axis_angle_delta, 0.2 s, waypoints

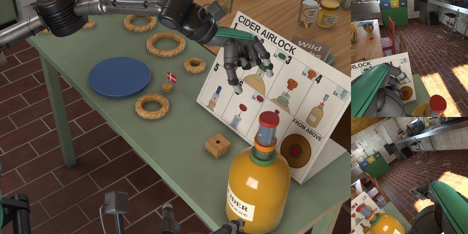R 481 -376 383, 51 74 -44, 82 -57 0, 96, tips 15 -12 123, 21 106 124, 4 106 125, -13 107 122, -28 104 102. L 696 -73 375, 21 -53 -82, -94 -35 -1, 48, tips 15 -5 124, 15 -93 125, 6 -44 73, -10 -40 63, -22 -40 58. Camera 306 -824 1061, 20 69 -69, 96 -29 0

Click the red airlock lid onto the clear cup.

right position: 0.0 0.0 0.0; rotation: -0.85 0.20 -0.48 0.1
left position: -0.1 2.4 1.6; rotation: 0.38 0.83 -0.40 0.2; gripper: 4.8; thumb: 0.0 0.0 0.0; index: 0.0 0.2 0.0; middle: 0.0 0.0 0.0; ring: 0.0 0.1 0.1; little: 0.0 0.0 0.1
